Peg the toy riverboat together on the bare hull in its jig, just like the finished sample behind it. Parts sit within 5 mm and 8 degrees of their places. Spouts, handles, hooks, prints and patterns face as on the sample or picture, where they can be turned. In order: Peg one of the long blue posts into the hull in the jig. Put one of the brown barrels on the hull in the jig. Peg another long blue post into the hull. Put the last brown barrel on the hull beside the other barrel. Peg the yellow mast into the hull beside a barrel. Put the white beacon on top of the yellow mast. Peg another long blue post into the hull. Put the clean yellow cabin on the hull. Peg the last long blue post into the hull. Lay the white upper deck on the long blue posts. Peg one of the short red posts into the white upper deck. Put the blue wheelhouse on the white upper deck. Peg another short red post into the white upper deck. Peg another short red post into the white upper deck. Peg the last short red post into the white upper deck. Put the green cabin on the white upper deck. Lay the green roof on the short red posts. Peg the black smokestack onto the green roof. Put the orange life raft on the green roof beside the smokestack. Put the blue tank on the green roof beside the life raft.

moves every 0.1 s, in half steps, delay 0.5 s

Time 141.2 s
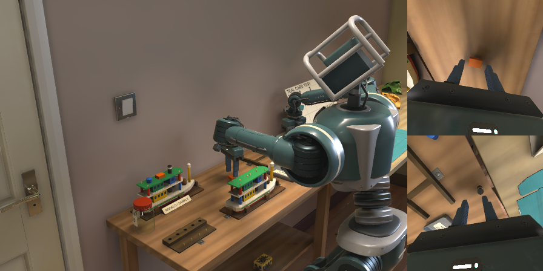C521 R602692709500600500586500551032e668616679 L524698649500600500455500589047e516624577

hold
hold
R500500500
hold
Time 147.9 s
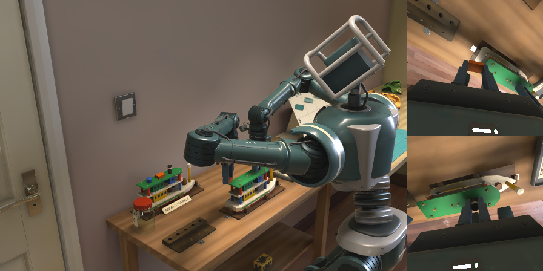C521 R545674607499600501568500573015e597601659 L516669576500600500541500591031e495607505

hold
R500494500
R500484500
R501474502 L500498500
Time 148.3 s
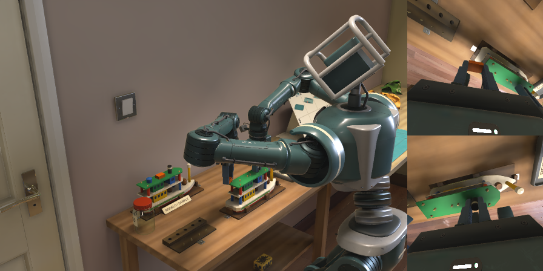C521 R545674607499600501568500573015e597601659 L516669576500600500541500591031e495607505

R502464508500502500500e514474502 L504490503500502500500
R504460516e519476506 L510478511500504500500
R508468541501506502500e533484521 L528474528499512498500
R514484567502508504512 L547478548499522498500
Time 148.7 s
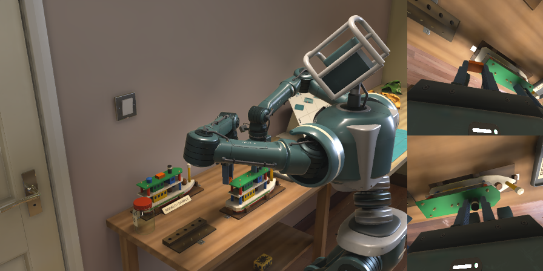C521 R545674607499600501567500574026e597600659 L516669576500600500541500591031e495607505

R519498589502510504500 L561488567499528498500e499474590
R521506599503512501500 L569500573499530498500e505476603
R522514605503512501500 L562512565502528499500e509490592
R522518605504514503500 L549524551502522499500e508504572
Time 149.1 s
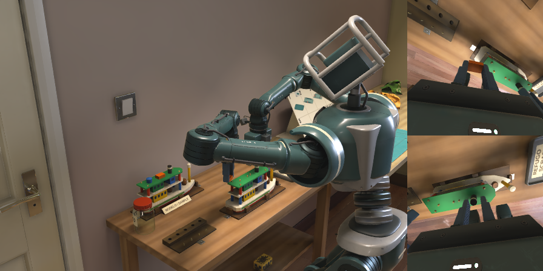C521 R546666609499600501568500573026e602596661 L518666578500600500543500590031e494604509

R522520605504514503500 L529530530501514497500e505510545
R520522604503512501500 L513528512
R522524604503512501500 L501516502
R522526605504512503500
